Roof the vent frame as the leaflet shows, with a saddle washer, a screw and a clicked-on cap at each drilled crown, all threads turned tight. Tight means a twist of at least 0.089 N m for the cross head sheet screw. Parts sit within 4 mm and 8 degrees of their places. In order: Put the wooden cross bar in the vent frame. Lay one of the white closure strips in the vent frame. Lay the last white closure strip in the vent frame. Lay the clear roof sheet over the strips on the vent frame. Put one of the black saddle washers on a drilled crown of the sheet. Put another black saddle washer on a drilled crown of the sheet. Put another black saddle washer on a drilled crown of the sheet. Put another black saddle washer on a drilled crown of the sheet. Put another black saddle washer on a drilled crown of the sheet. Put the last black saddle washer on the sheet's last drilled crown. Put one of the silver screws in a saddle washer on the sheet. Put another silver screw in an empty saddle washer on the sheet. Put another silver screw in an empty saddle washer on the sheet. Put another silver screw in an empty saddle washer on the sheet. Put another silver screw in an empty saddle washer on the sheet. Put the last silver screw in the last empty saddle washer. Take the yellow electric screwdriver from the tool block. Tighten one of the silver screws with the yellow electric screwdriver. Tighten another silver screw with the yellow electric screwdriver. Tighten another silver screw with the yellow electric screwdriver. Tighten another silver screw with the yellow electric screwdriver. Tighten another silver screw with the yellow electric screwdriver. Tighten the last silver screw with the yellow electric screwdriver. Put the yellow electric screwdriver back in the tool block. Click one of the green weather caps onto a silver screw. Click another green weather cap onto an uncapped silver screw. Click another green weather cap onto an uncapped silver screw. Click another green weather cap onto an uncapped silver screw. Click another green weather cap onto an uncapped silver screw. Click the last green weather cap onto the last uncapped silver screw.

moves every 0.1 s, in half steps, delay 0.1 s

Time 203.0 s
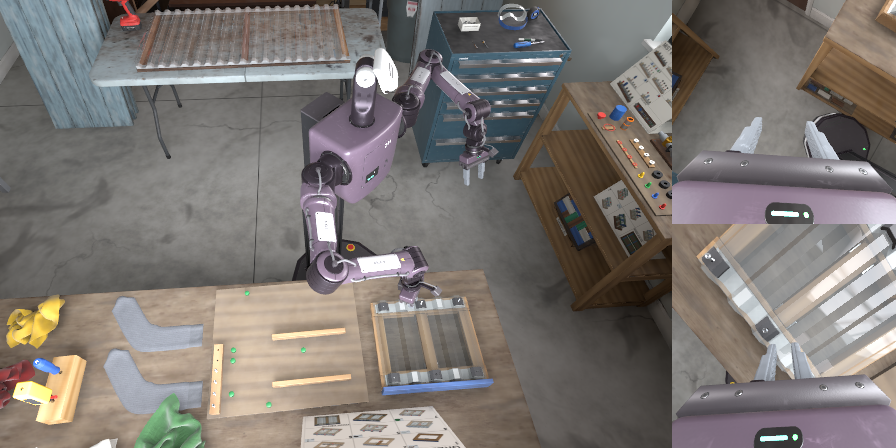C555 R572827396519598492454502411021e498730374 L645802518520593468413501450062e594728603

R400500467500508500500
R400500467499508501500
R400500467499508501500
R400500467500510500500
R400500467500510500500
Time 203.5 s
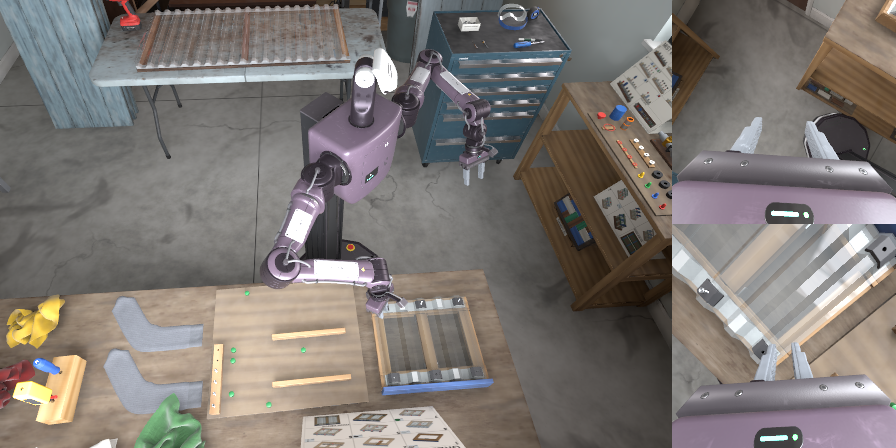C555 R544827386518598490447502415021e468730378 L645802518520593468413501450062e594728603

R400500467500508500500
R400500467500508500500
R400500467499508501500
R400500467499508501500e421502574
R400500467500508500500e428504578
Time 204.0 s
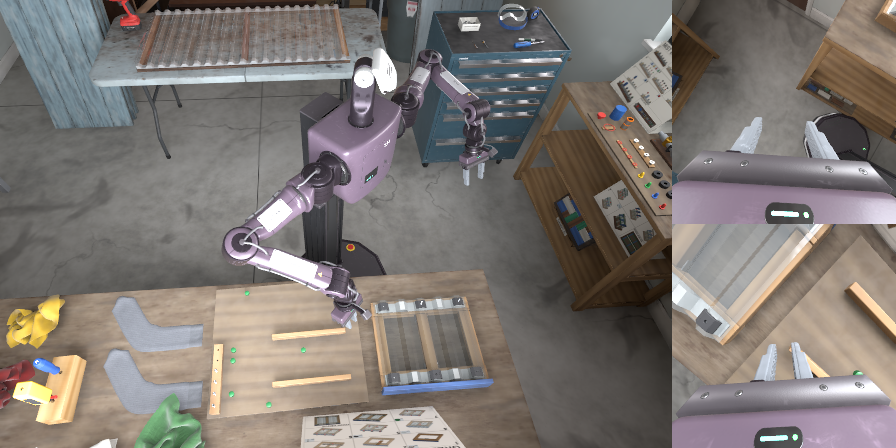C555 R514827376517598488440501420021e435730398 L645802518520593468413501450062e594728603

R401498468500510500500e441504576
R398500468500510500500
R400500467499508501500
R400498467499508501500
R401500468500508500500e475496553
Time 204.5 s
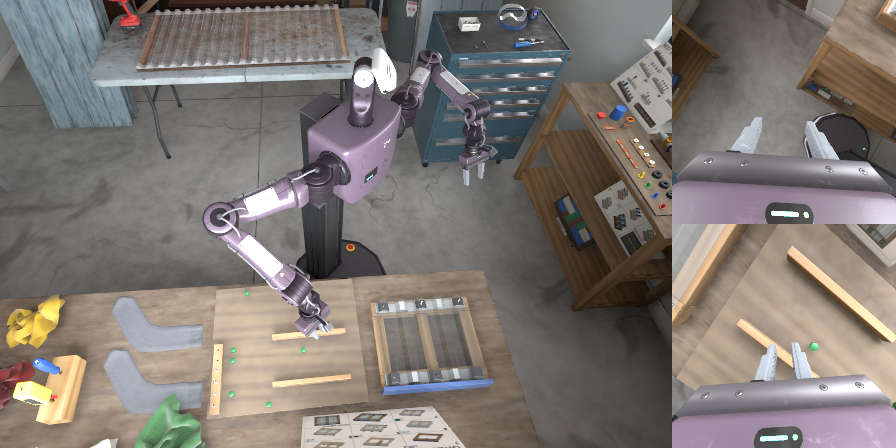C555 R489827367516598487434501425021e424730414 L645802518520593468413501450062e594728603

R400500467500508500500e480496545
R400500467499510501500e489496536
R398498468499510501500e488494530
R401498468500508500500e492494520
R401500468500508500500e495492512
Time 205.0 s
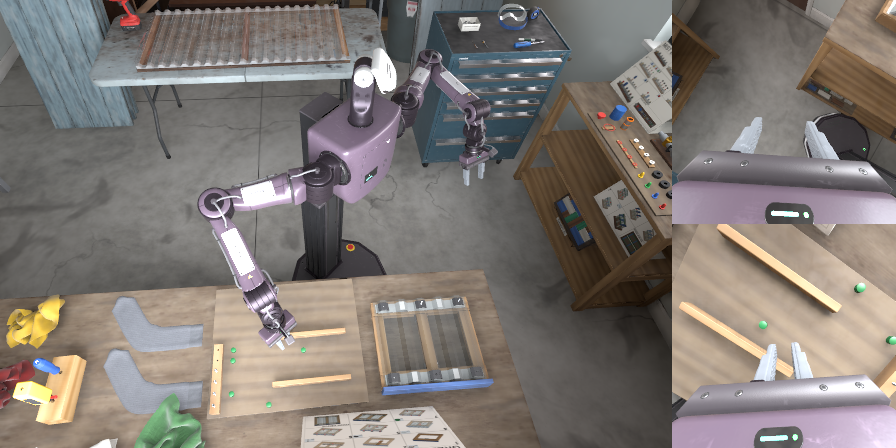C555 R459827357515598486428501431021e418728427 L645802518520593468413501450062e594728603

R400500467499510501500e497494506
R400498467499510501500e500498500
R401498468499508501500e501496493
R400500470499508501500e505496486
R401500468500508500500e506502476
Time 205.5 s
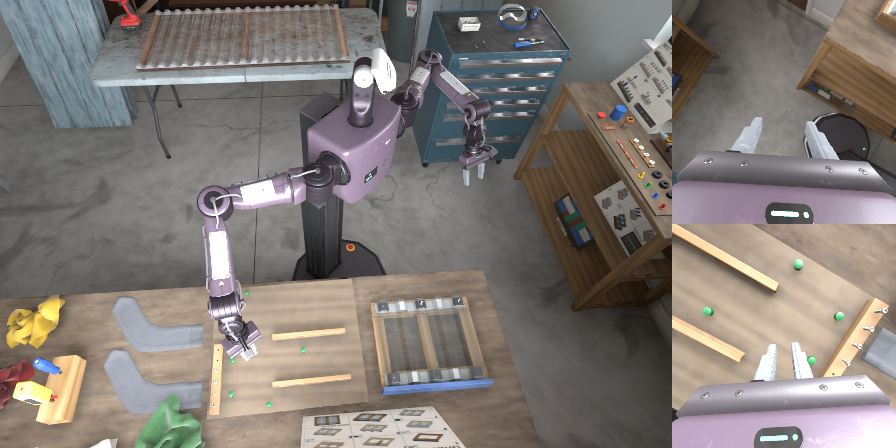C555 R435827349514598484423500437021e418727427 L645802518520593468413501450062e594728603

R401498468500508500500
R405500470499508501500
R421512476499508501500
R446522482499506501500
R470526491
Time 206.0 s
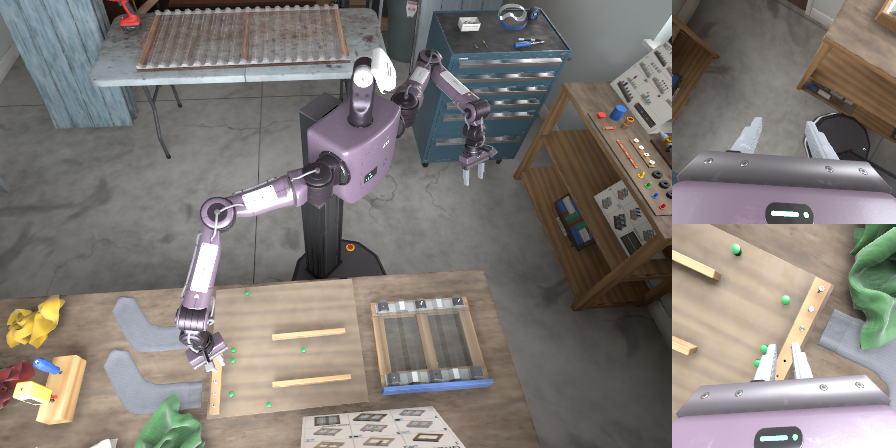C555 R410829341512598483418501443021e422727418 L644802518520593468413501450062e594727603

R487524499
R497512503
R501502501
R500498503
hold
hold
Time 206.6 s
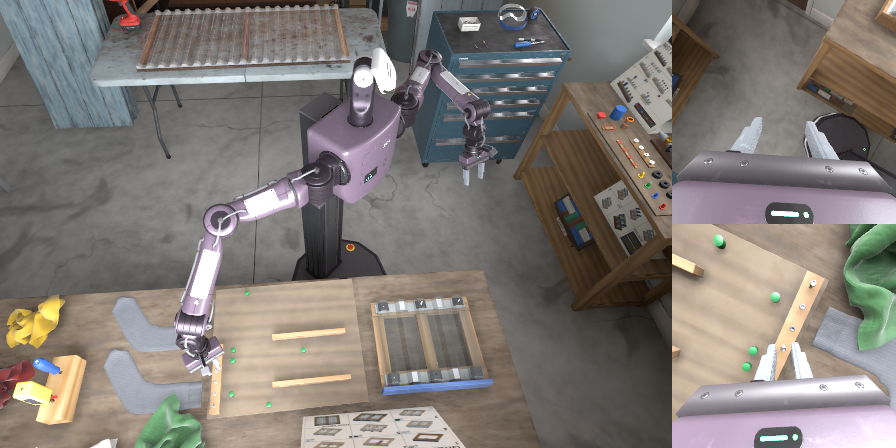C555 R408834340512598483418500443021e424730414 L644802518520593468413501450062e594727603

hold
R502498504
R503498506
hold
R500498503
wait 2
R500504503
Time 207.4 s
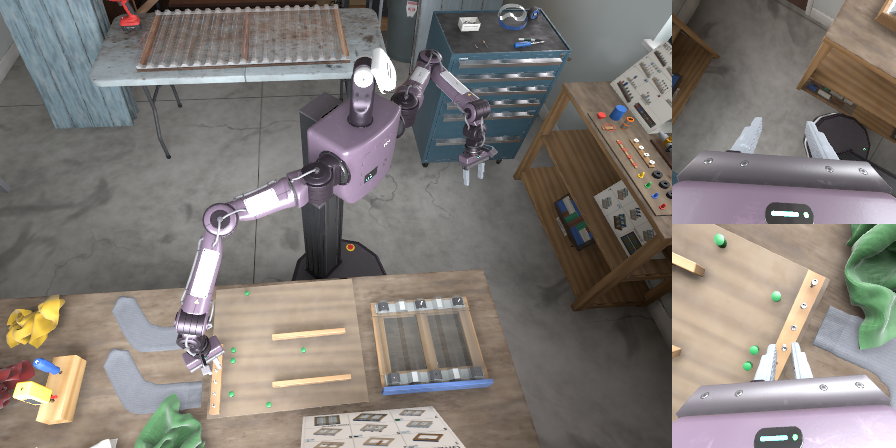C555 R408834340512598483418500443021e423730415 L644802518520593468413501450062e594727603

R500510503
R500514503
R500514503
R500512503
R500510503
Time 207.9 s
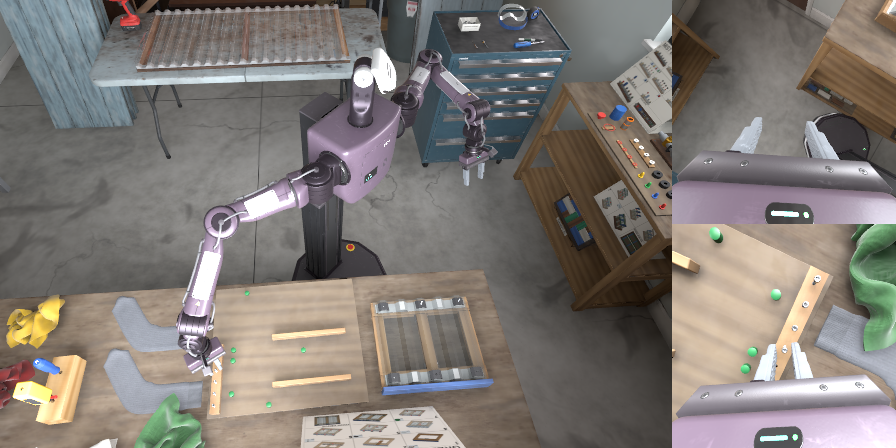C555 R408837340512598483418500443021e424731414 L644802518520593468413501450062e594727603

hold
hold
hold
R499498504500500500479
hold
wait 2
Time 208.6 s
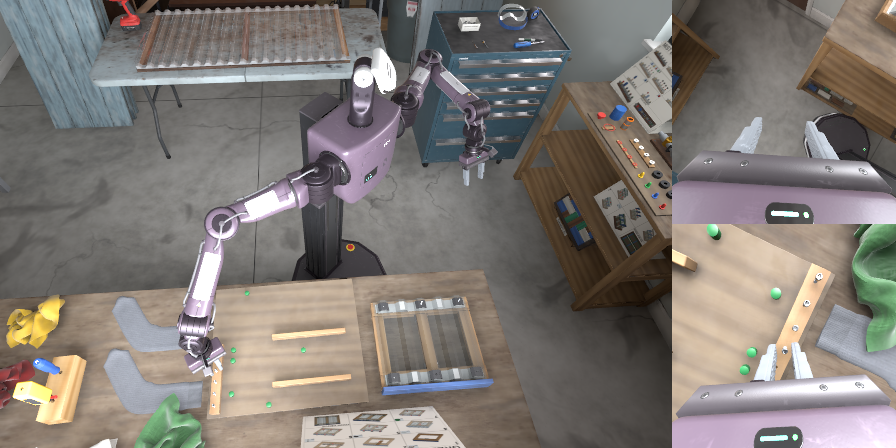C555 R408838341512598483418500443021e424732414 L644802518520593468413501450062e594727603

hold
hold
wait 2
R499486501
R499472501
R500456503
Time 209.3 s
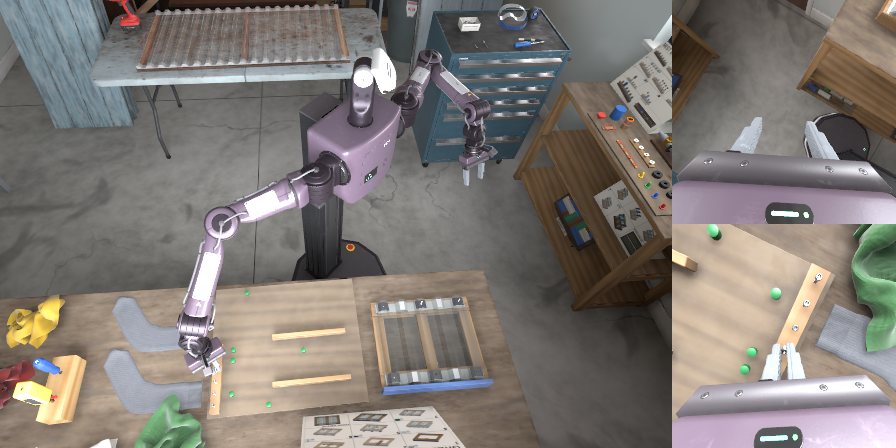C555 R408837340512598483418500443008e424731414 L644802518520593468413501450062e594727603

R506444503
R523434502
R544434500
R572458499
R598486498e493508513
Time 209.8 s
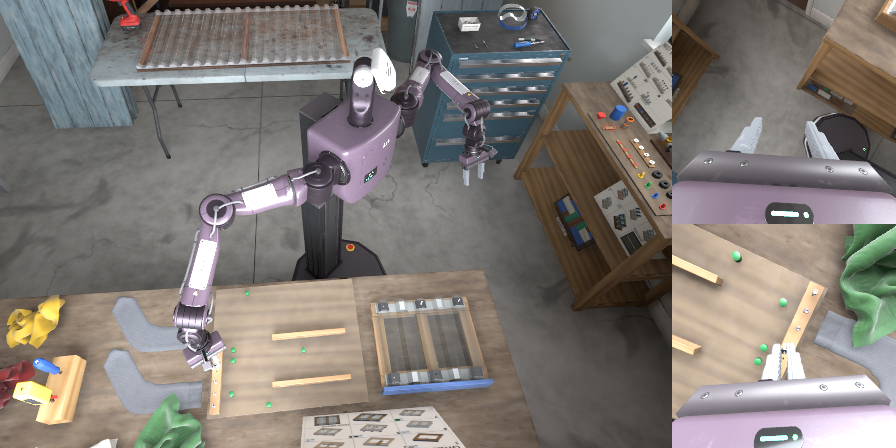C555 R413823340512598483418500443008e421725419 L644802518520593468413501450062e594727603

R607498496
R607500496
R606500497
R606498497
R606498497
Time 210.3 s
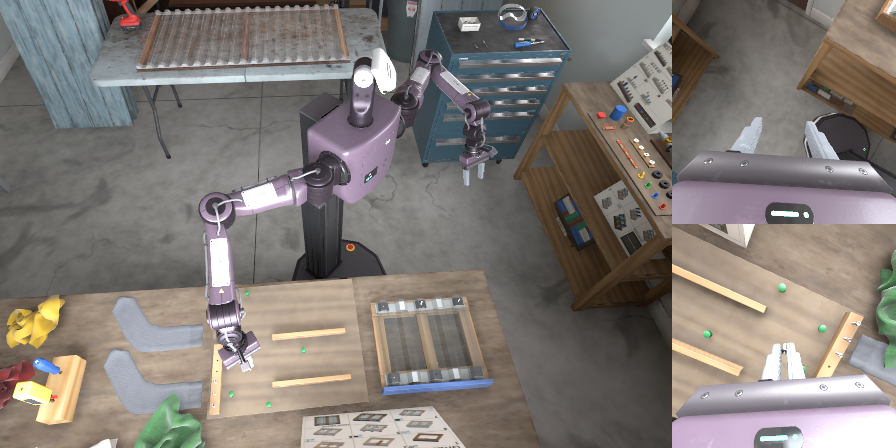C555 R441821339511598483418500443008e421726419 L645802518520593468413501450062e594728603

R606498497
R605498499
R605498499e525512458
R605498499e529512454
R605498496e536506446
